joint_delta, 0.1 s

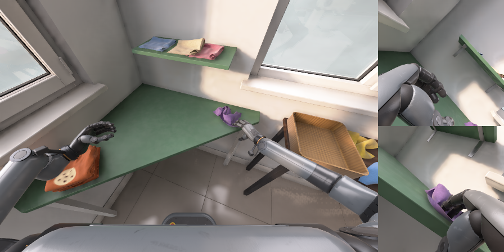R joints 11 62 -41 95 97 8 -36, 604 -307 764, 54 23 -81, 76 30 58, 86, tips 16 -5 124, 28 98 124, 6 98 124, -17 98 121. L joints -35 52 23 118 140 -37 4, 446 330 977, 29 -95 -8, -96 -29 1, 34, tips 17 -21 124, 26 -72 125, 6 -72 124, -15 -72 121. Torso joints 648. Base. Head 0 50. Camera 126 0 1398, 64 0 -77, 0 -100 0

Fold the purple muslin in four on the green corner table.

R498510495512533505473499t500500500i500498500m500498500r500499500 L500500500500500501500501t500500500i500500500m500500500r500500499 B500500500
